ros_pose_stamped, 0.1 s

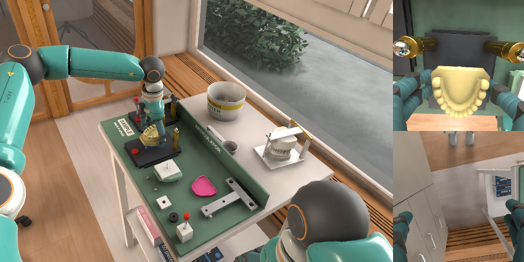R 436 -55 1081, 0 0 -100, 0 100 0, 126, tips 0 -75 146, 12 74 147, -12 74 147. L 437 531 932, 1 0 -100, 14 -99 0, 69, tips 0 45 146, 12 -42 147, -12 -40 146. Camera 238 -143 1553, 35 68 -65, 91 -40 7
right_pose: {position: {x: 0.4361, y: -0.0545, z: 1.0806}, orientation: {x: 0.000, y: 1.000, z: 0.000, w: 0.001}}
right_gripper: {position: 0.1261}
right_thumb: {thumb_x: 0.0000, thumb_y: -0.0749, thumb_z: 0.1456}
right_index: {index_x: 0.0115, index_y: 0.0736, index_z: 0.1467}
right_middle: {middle_x: -0.0115, middle_y: 0.0736, middle_z: 0.1467}
left_pose: {position: {x: 0.4366, y: 0.5315, z: 0.9324}, orientation: {x: 0.997, y: 0.072, z: 0.003, w: 0.002}}
left_gripper: {position: 0.0689}
left_thumb: {thumb_x: 0.0000, thumb_y: 0.0451, thumb_z: 0.1457}
left_index: {index_x: 0.0115, index_y: -0.0416, index_z: 0.1468}
left_middle: {middle_x: -0.0115, middle_y: -0.0403, middle_z: 0.1464}

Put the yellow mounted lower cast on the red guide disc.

right_pose: {position: {x: 0.4359, y: -0.0550, z: 1.0807}, orientation: {x: 0.000, y: 1.000, z: 0.000, w: 0.001}}
left_pose: {position: {x: 0.4367, y: 0.5315, z: 0.9239}, orientation: {x: 0.997, y: 0.072, z: 0.004, w: 0.002}}
left_gripper: {position: 0.0540}
left_thumb: {thumb_x: 0.0000, thumb_y: 0.0307, thumb_z: 0.1447}
left_index: {index_x: 0.0115, index_y: -0.0298, index_z: 0.1459}
left_middle: {middle_x: -0.0115, middle_y: -0.0293, middle_z: 0.1454}
